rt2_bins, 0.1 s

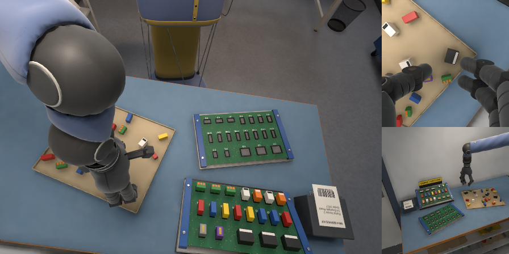R 872 -222 141, 0 -1 -100, 99 12 0, 39, tips 0 -31 176, 15 30 178, -15 30 178. Camera 986 -111 657, -42 13 -90, 12 99 9

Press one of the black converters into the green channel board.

0 130 126 117 129 127 120 190 128 128 128 128 128 128 128 128 128
